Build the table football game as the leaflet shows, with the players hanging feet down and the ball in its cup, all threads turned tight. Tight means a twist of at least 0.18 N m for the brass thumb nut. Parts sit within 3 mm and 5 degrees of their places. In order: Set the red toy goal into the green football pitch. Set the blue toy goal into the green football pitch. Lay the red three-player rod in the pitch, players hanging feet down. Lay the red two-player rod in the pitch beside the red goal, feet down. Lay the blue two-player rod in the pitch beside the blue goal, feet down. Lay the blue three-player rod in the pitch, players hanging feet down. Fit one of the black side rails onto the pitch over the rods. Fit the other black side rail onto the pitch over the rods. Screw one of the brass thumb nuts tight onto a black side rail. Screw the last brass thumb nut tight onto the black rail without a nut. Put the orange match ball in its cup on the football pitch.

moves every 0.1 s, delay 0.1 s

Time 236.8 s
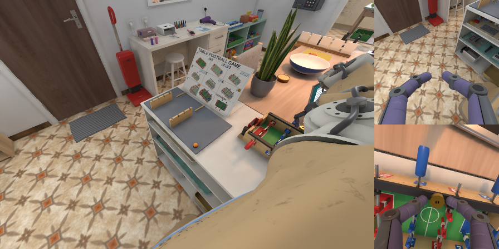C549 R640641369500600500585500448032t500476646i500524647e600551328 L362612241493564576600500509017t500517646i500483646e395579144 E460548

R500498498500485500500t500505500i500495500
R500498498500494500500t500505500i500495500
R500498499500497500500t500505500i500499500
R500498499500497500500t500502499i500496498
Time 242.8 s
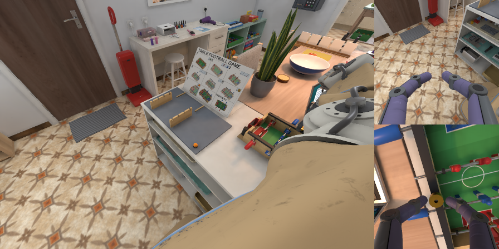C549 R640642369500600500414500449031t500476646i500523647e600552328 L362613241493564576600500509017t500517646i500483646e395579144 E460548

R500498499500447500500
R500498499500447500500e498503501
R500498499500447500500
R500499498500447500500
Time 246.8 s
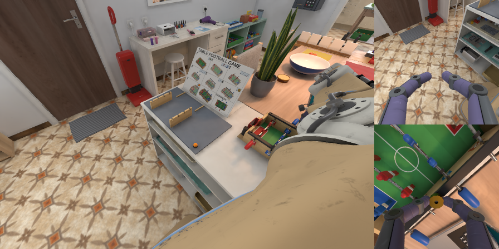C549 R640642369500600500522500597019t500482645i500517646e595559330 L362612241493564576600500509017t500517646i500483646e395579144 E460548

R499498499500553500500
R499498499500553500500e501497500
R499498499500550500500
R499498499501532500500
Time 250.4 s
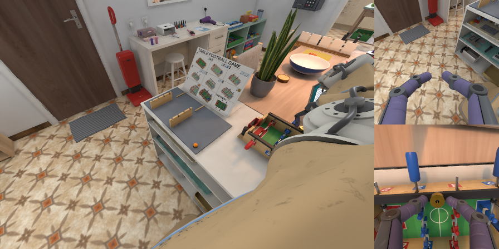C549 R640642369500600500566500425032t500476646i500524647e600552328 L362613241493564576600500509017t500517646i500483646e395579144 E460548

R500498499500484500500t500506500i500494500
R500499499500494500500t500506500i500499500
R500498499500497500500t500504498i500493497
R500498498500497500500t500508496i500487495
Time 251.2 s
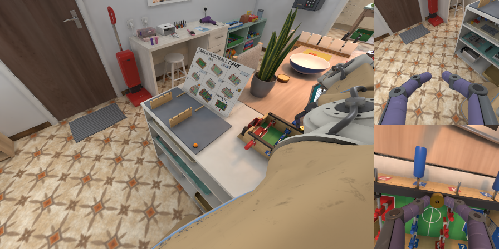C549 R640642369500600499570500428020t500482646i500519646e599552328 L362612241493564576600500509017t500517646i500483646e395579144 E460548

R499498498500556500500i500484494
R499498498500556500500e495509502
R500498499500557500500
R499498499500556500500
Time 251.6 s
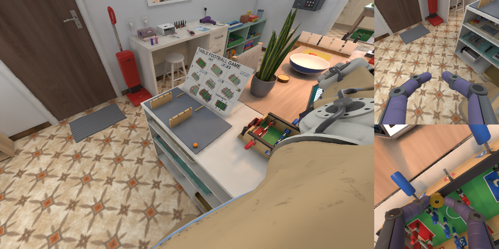C549 R640642369500600500496500400020t500482646i500519646e598554329 L362613241493564576600500509017t500517646i500483646e395579144 E460548

R499498498500557500500
R499498498500557500500
R499498499500556500500
R499498498500556500500e499500501
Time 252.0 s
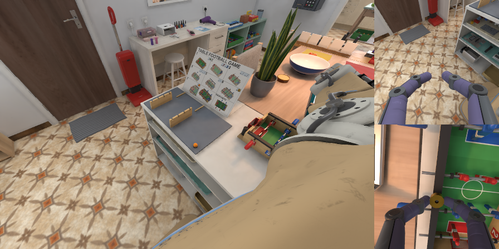C549 R640642369500600500424500435020t500482646i500518646e596559330 L362613241493564576600500509017t500517646i500483646e395579144 E460548

R499498498500556500500
R499497499500555500500e501497500
R499498499500557500500
R499498499500556500500e500500500
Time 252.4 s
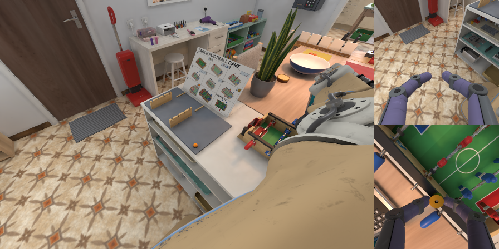C549 R640642369500600500401500512020t500482646i500518646e595559330 L362613241493564576600500509017t500517646i500483646e395579144 E460548

R499498499500556500500
R499497499501557500500e500500500
R499497499501556500500e501497500
R499498499500557500500
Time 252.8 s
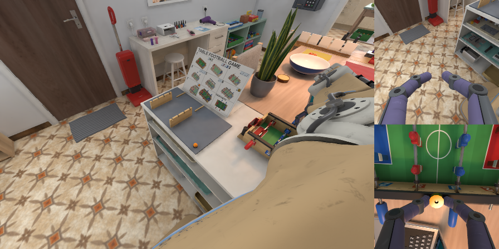C549 R640642369501600500441500581020t500481646i500518646e595559330 L362613241493564576600500509017t500517646i500483646e395579144 E460548

R499498499500557500500e501499499
R499497499501557500500
R499497499501555500500e500500500
R500498499500556500500
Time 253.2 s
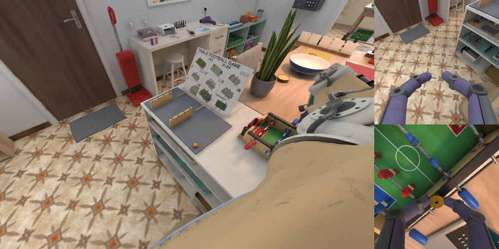C549 R640642369501600500519500598020t500482646i500518646e595559330 L362613241493564576600500509017t500517646i500483646e395579144 E460548

R500498499500556500500
R499498499501557500500e502497499
R499497499501552500500
R500497499500533500500
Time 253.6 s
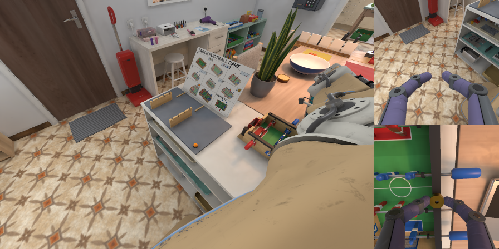C549 R640642369500600500585500553020t500482646i500518646e595560330 L362613241493564576600500509017t500517646i500483646e395579144 E460548

R500498499500513500500
hold
hold
R500497499500498500500t500509497i500488496
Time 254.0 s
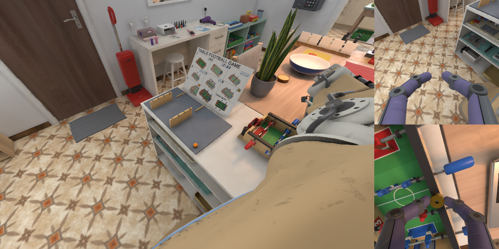C549 R640642369500600500594500535020t500482646i500518646e595560330 L362613241493564576600500509017t500517646i500483646e395579144 E460548

R500497499500493500500t500503499i500496499
R500498499500476500500t500499500i500501500
R500498499501457500500t500497500i500503500
R500498498501447500500t500495500i500505500
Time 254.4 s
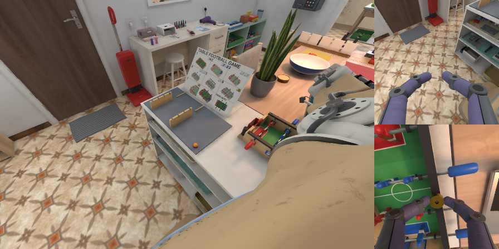C549 R640642369500600500583500556022t500481646i500519647e595560330 L362613241493564576600500509017t500517646i500483646e395579144 E460548

R500498498500445500500
R500498498500446500500t500497500
R500498499500445500500
R500498499500445500500
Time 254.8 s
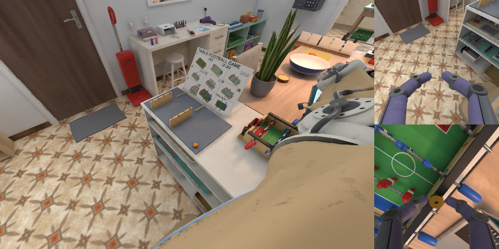C549 R640642369500600500518500598031t500476646i500524647e598555329 L362613241493564576600500509017t500517646i500483646e395579144 E460548

R499498499500444500500
R500498498500446500500
R500498498500445500500
R500498499500446500500
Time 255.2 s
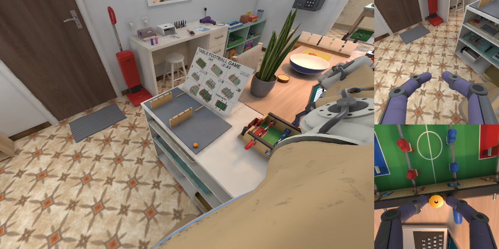C549 R640642368500600500441500581032t500476646i500524647e599553328 L362613241493564576600500509017t500517646i500483646e395579144 E460548

R500499499500445500500
R500499499500445500500
R500498499500446500500
R500498499500445500500
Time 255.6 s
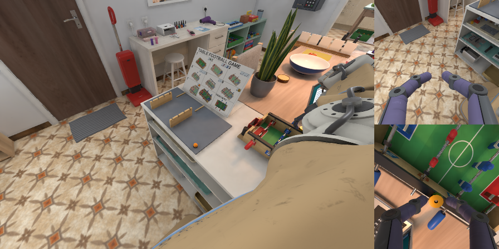C549 R640642369500600500401500515032t500476646i500524647e600552328 L362613241493564576600500509017t500517646i500483646e395579144 E460548

R500498499500445500500
R500498499500445500500
R500498499500446500500e498503501
R500499498500446500500
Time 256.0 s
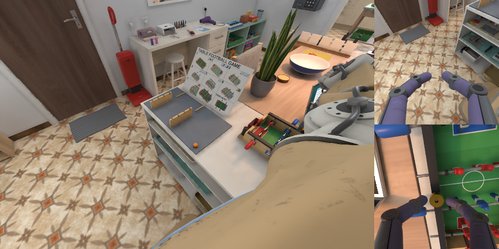C549 R640642369500600500421500439032t500476646i500524647e600552328 L362613241493564576600500509017t500517646i500483646e395579144 E460548

R500499498500445500500
R499498499501446500500
R500498499501445500500e500501500
R500498499500445500500
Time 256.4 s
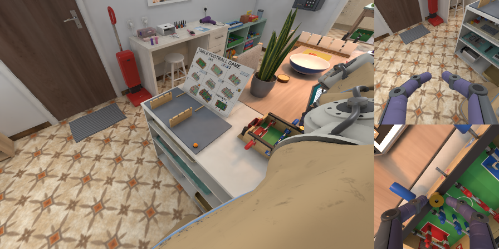C549 R640642369500600500488500401032t500476646i500524647e600551328 L362613241493564576600500509017t500517646i500483646e395579144 E460548

R500498498500445500500
R499498499500445500500
R500498499500445500500
R500499499500446500500
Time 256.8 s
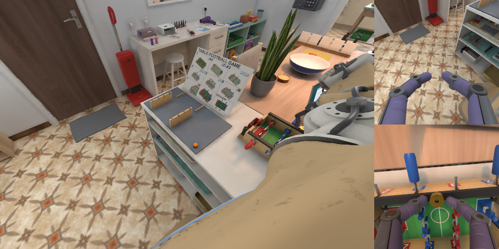C549 R640641369500600500564500423032t500476646i500524647e600551328 L362612241493564576600500509017t500517646i500483646e395579144 E460548

R500499499500450500500
R500498498500467500500
hold
hold
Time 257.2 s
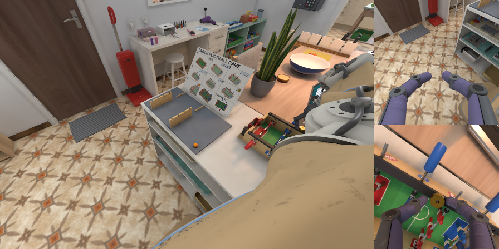C549 R640642369500600500596500471032t500476646i500524647e600551328 L362612241493564576600500509017t500517646i500483646e395579144 E460548

Rt500506500i500495500
R500498499500500500500
Rt500506500i500495500
Rt500506500i500495500
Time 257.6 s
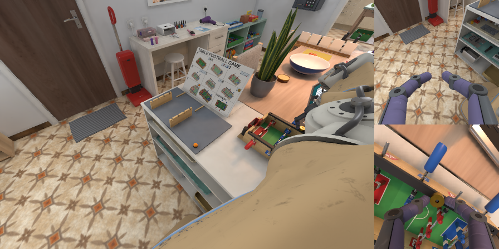C549 R640641369500600500596500471023t500481646i500520647e600551328 L362612241493564576600500509017t500517646i500483646e395579144 E460548

Rt500501499i500498499
Rt500505498i500492497
Rt500509496i500486495
Rt500512496i500483494
R500498499500504500500t500511496
R500498499500522500500
R500498499500542500500
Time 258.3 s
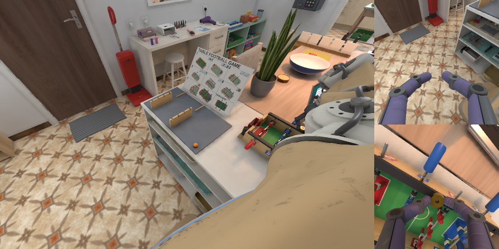C549 R640642369500600499594500466019t500483646i500519646e600551328 L362612241493564576600500509017t500517646i500483646e395579144 E460548

R500498498500553500500
R500498498500556500500
R500498498500555500500
R500498498500555500500
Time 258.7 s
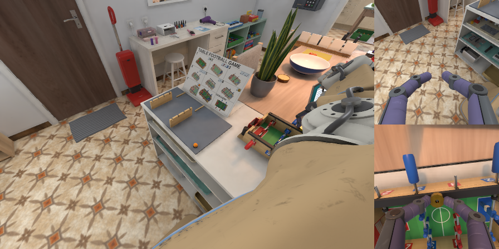C549 R640642368500600499545500411019t500483646i500518646e599552328 L362612241493564576600500509017t500517646i500483646e395579144 E460548

R500498498500556499500
R499498498500555499500e493510504
R499498498500555500500
R499498498500556500500
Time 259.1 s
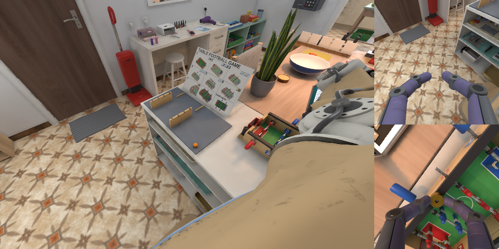C549 R640642369500600500467500406019t500482646i500518646e598555329 L362613241493564576600500509017t500517646i500483646e395579144 E460548

R499498499500556500500
R499498499500555500500
R499498498500554500500e500500500
R499498498500555500500
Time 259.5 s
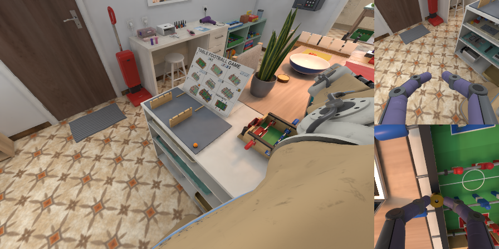C549 R640642369500600500409500459019t500482646i500518646e595560330 L362613241493564576600500509017t500517646i500483646e395579144 E460548

R499498499500555500500e501497500
R499498499500555500500
R499498498501556500500e500500500
R499498499501556500500e500500500
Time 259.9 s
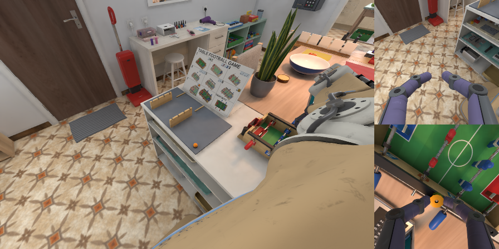C549 R640642369500600500407500537019t500482646i500518646e595559330 L362613241493564576600500509017t500517646i500483646e395579144 E460548

R499498499500555500500
R499498499500555500500e501499499
R499498499500554500500
R499498499501555500500e501498500
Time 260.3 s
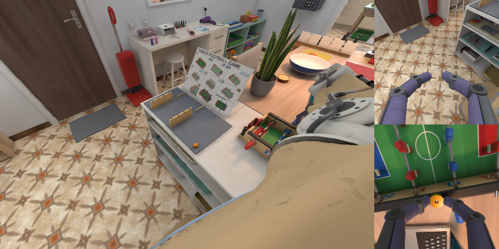C549 R640642368500600500463500593019t500482646i500518646e595559330 L362613241493564576600500509017t500517646i500483646e395579144 E460548

R499498499501555500500
R499498499500556500500e500500500
R500498499500555500500
R500498499500551500500
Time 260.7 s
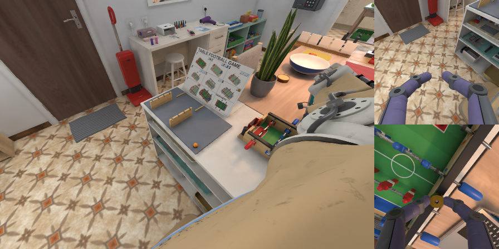C549 R640642368501600500541500591019t500482646i500518646e595559330 L362612241493564576600500509017t500517646i500483646e395579144 E460548

R500498499501533500500
hold
hold
hold
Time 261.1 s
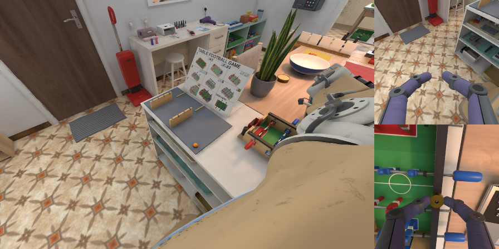C549 R640642369500600500573500569019t500482646i500518647e595560330 L362613241493564576600500509017t500517646i500483646e395579144 E460548

R500498499500499500500t500506498i500492498
R500498499500495500500t500501500i500499500
R500498499500478500500t500498500i500502500
R500498499500459500500t500496500i500504500
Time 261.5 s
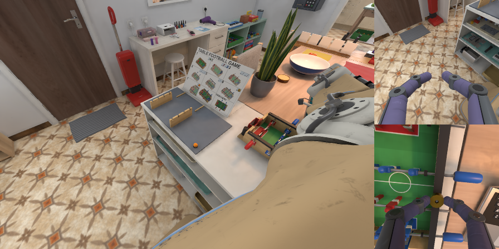C549 R640642369500600500568500574021t500481647i500519647e595560330 L362613241493564576600500509017t500517646i500483646e395579144 E460548

R500498499500450500500t500494499i500506499e506489498
R500498498500449500500i500504500
R500498498500449500500
R500498499500449500500
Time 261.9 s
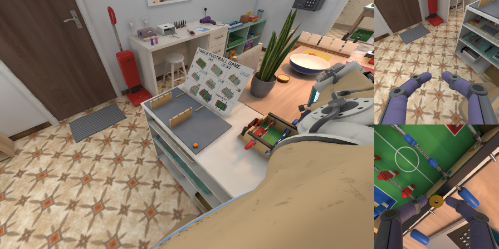C549 R640642369500600500503500600032t500475646i500524647e597556329 L362613241493564576600500509017t500517646i500483646e395579144 E460548

R500498499500448500500
R499499499500448500500
R500499498500449500500
R500498498500449500500
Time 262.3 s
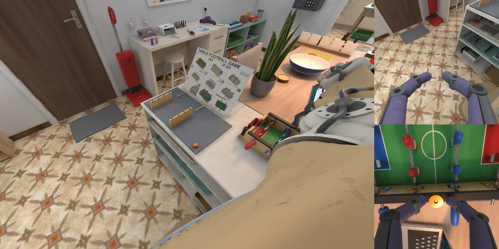C549 R640642369500600500433500574033t500475646i500524647e599553328 L362613241493564576600500509017t500517646i500483646e395579144 E460548

R500498499500449500500
R500498499500449500500
R500499499500450500500
R500498499500449500500
